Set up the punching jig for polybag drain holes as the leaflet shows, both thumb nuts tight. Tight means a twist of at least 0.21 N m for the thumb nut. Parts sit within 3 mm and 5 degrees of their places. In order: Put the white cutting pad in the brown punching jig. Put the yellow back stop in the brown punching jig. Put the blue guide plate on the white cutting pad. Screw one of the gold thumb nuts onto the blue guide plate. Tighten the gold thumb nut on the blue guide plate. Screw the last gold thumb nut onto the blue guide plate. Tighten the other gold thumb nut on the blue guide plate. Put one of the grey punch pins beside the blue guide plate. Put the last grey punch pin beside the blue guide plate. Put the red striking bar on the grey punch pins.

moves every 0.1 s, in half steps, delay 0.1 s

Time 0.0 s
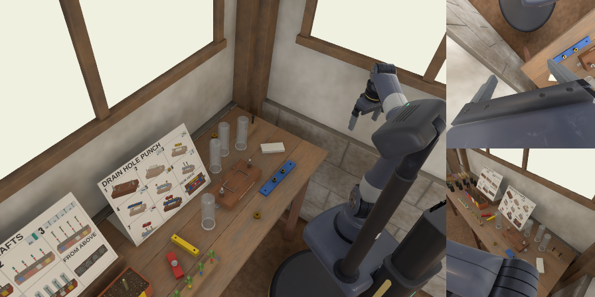C546 R640738511500600499412500452110e632669427

hold
B502500505
B507501517
B514502532
B520504546
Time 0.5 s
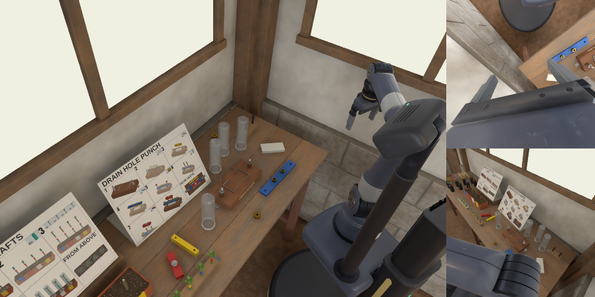C546 R636738512500600500414500449110e631669428

B524505557
B527506566
B528506568
B529506568
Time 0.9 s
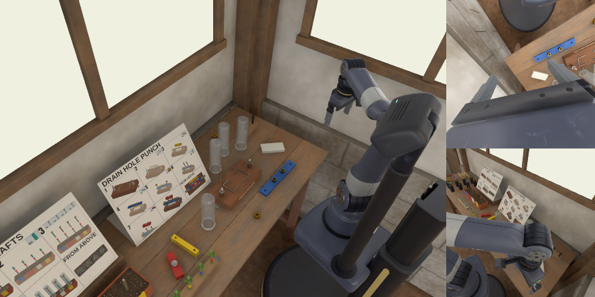C546 R609738519501600500426500433110e621669436

B526505562
B522504553
B516503540
B510502524
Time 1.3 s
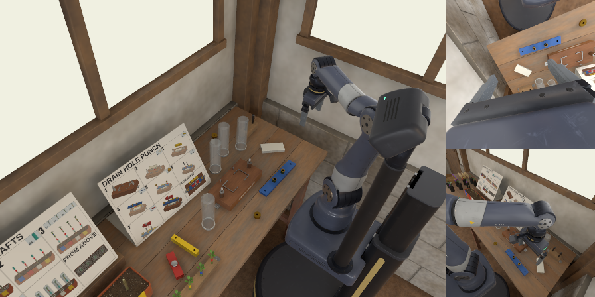C546 R588738520501600500437500422110e614669439

B504501510
hold
hold
hold
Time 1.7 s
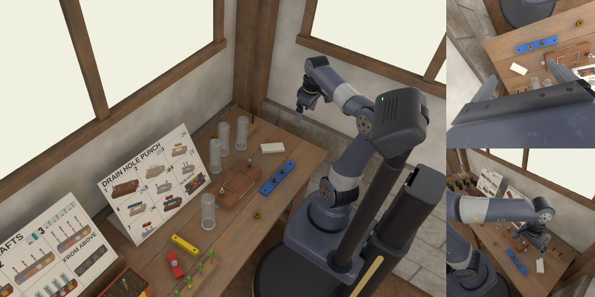C546 R585738520501600500439500420110e612669440

hold
R493506512500488500478
R485518527500474500462
R474544546500466500500
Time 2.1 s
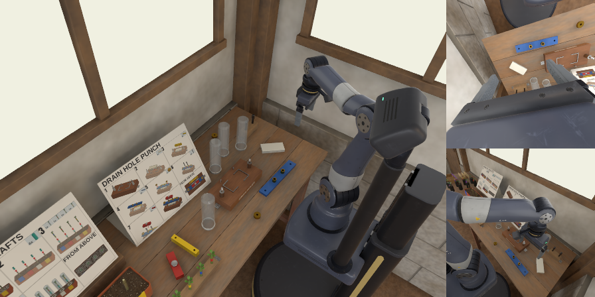C546 R584739521501600500445500417102e611669441

R465568560500460500500
R462582564500460500500
R461590562502462501500
R464594559502466501500
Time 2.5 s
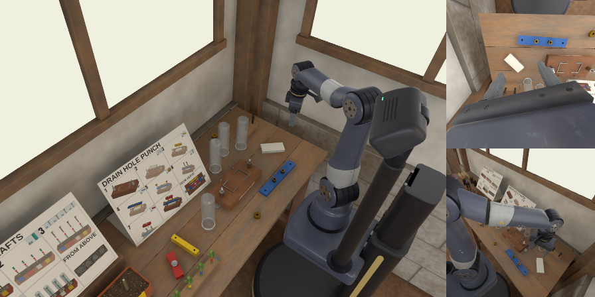C546 R575757535501600499474500403072e604670461

R468598554502470501500
R470602551502470501500
R474604543502472501500
R478608539502476501500
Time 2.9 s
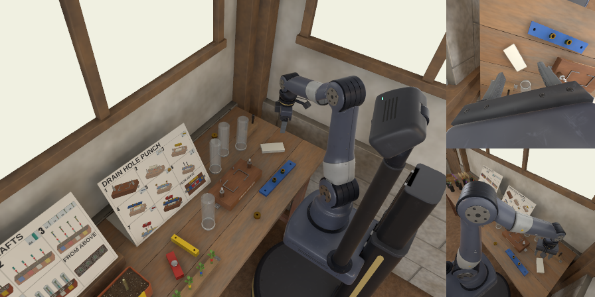C546 R569779546500600499497499400072e596675480

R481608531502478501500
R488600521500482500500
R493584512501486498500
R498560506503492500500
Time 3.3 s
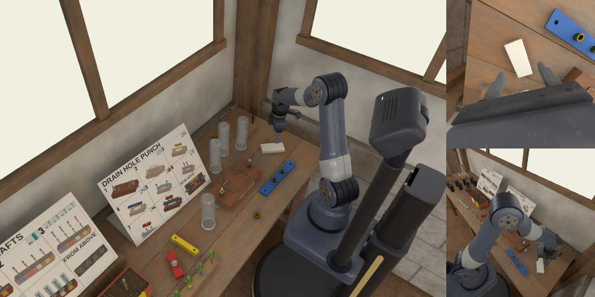C546 R566799551501600499509499400072e590682492

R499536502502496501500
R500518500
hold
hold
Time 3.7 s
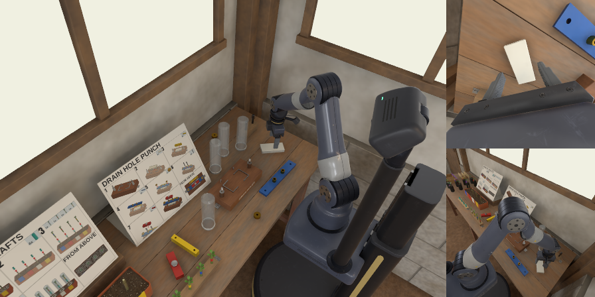C546 R566806552501600500513500401072e588686498

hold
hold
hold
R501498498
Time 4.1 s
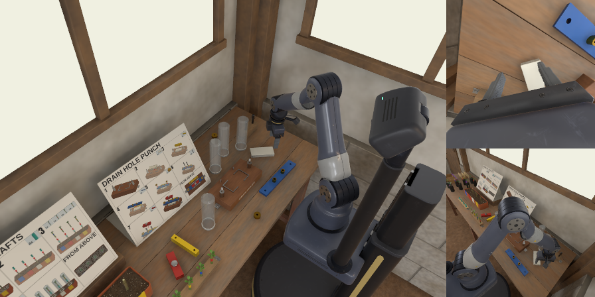C546 R566806552500600500512500401072e588686498

hold
R501498498
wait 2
R494492495
R485486490
R466488479
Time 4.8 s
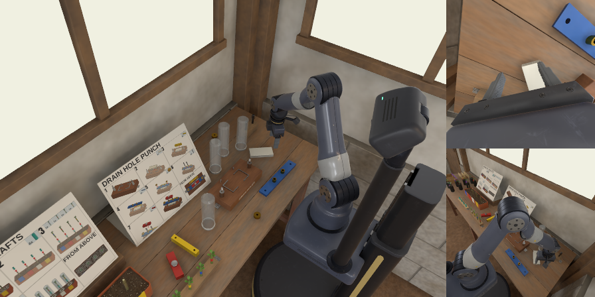C546 R565805551500600500512500401072e588685497

R449494470500502500500
R446502468
R455506473
R471508481
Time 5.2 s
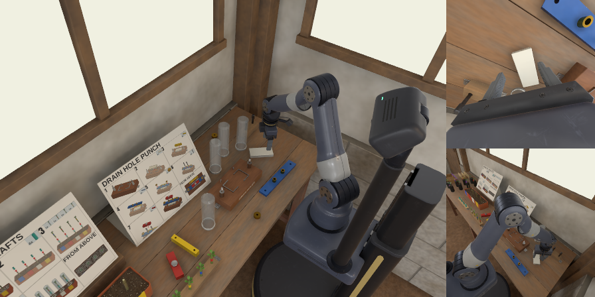C546 R556804546501600500511500401072e584684494

R485508490
hold
R498502499
hold
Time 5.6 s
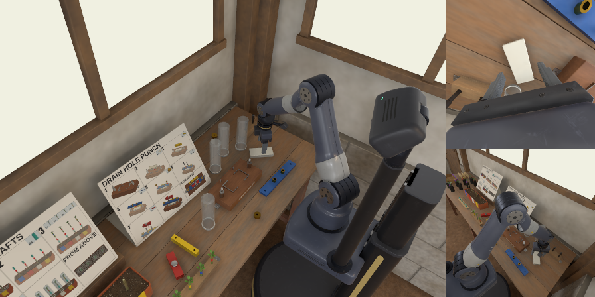C546 R551806543501600500511500401072e581685494

hold
R503510500
R502526501
R502542501500502500500
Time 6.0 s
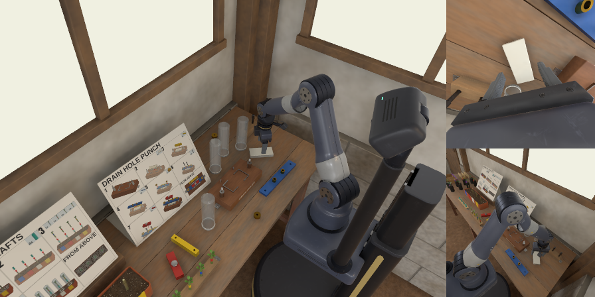C546 R551807543501600500511500401072e581686494

R502548501
R503540500
R501526498
R501512498
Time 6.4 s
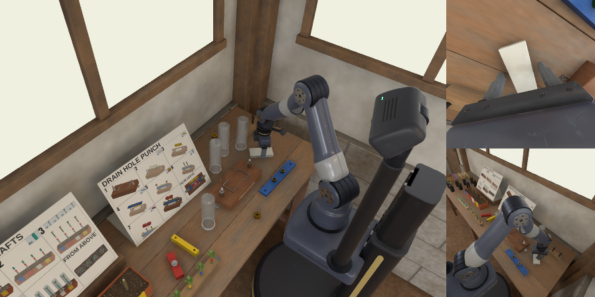C546 R551816544501600500511500401072e578690499

hold
hold
R500498500500500500460
R500498500500500500460
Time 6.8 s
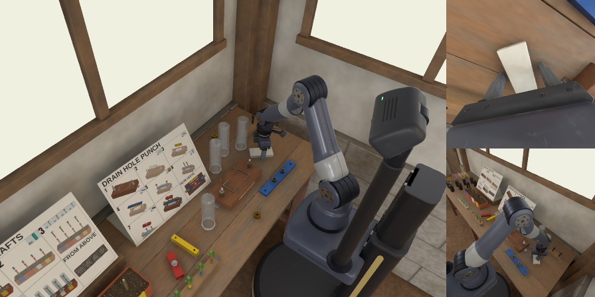C546 R551818543501600500511500401072e577691500

R501498498500500500460
R501498498500500500460
R501500498502500501460
R501500498502500501490
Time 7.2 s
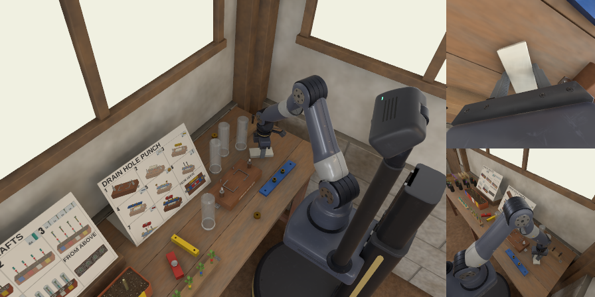C546 R551818543501600500511500401050e577691500

R501500498500500500490
R500500500499500502490
hold
hold
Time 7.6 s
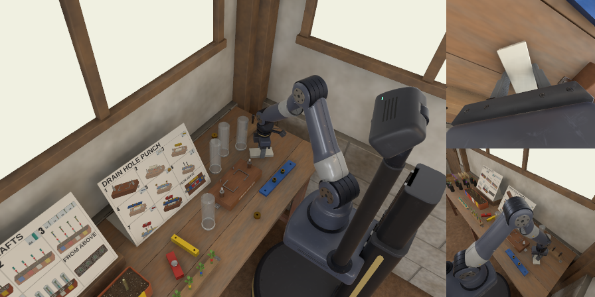C546 R551818543500600500511500401049e577691500

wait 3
R503484500
R501464498
R500432497500496500500
R496410492500492500500
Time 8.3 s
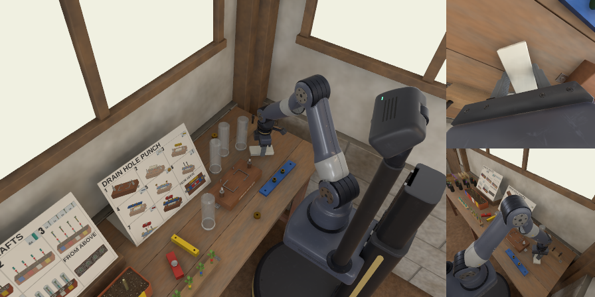C546 R551810543500600500512500401049e580687496

R485402472500484500500
R472412450500474500500
R459434431500468500500
R450454416500464500500
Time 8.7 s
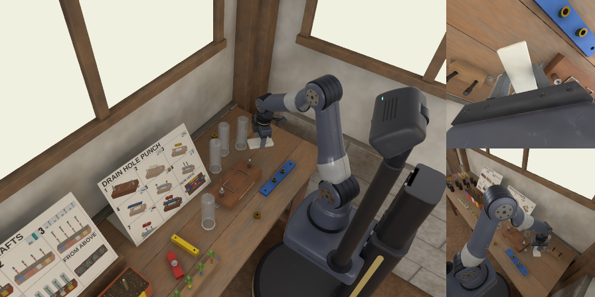C546 R547793536500600500526500403049e584680485

R446474412500464500500
R444486408498466499500
R442498407497466500500
R442510407499464502500
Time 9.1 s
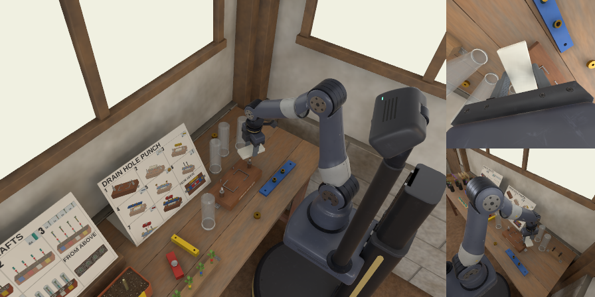C546 R534788517501600500550500414049e583676473

R445522410499464502500
R448532412499464502500
R455540429499468502500
R467544449500474500500
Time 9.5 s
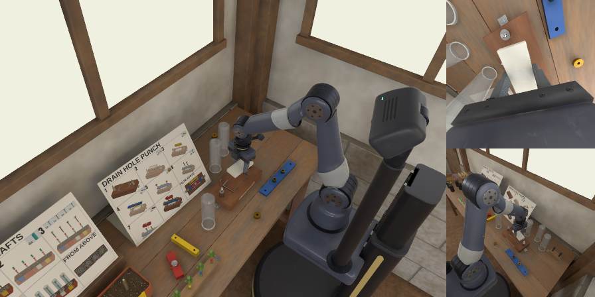C546 R523793498500600500572500430049e577676467

R482538472500482500500
R493528486499488502500
R500514497
hold
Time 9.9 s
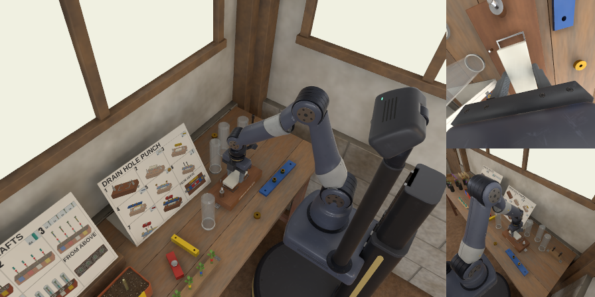C546 R519801492500600500580500440049e570679467

hold
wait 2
R505506507
R508514512
R507518511
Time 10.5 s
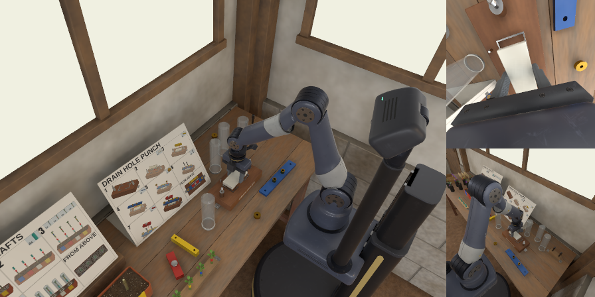C546 R519802492500600500580500440049e570679468

R505520507
R502522504
R502518501
R503510500
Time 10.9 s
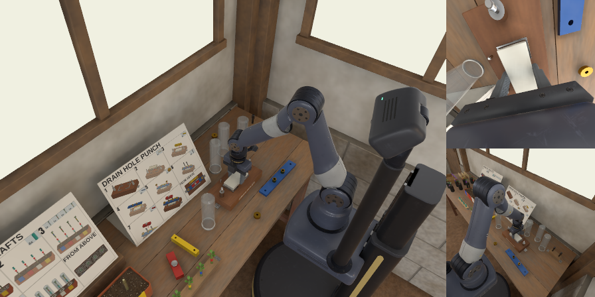C546 R520806494500600500580500440049e567681470

R503502500
hold
hold
R502502501500500500511
hold
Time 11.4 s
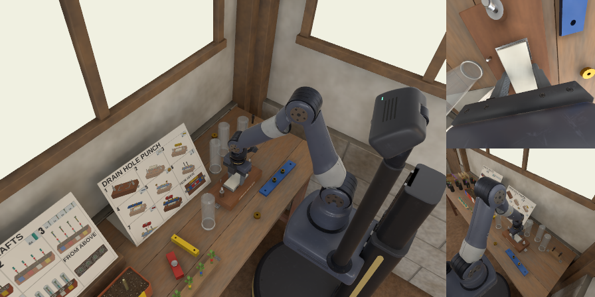C546 R520808494500600500580500440049e566682470

hold
R501498498
hold
hold
hold
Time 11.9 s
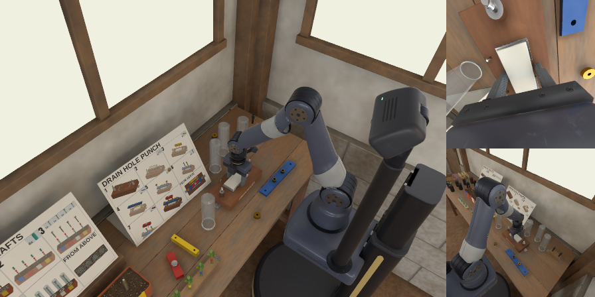C546 R520808494500600500580500440060e566682470

R502482501
R500460500500502500500
R492432494500508500500
R483412486500516500500
R468406476500524500500
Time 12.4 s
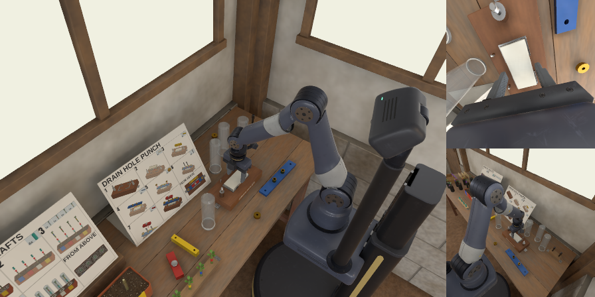C546 R519800494500600500578500438060e571679467

R451408464500530500482
R436418454499532502500
R427430447497534500500
R422442440498536499500
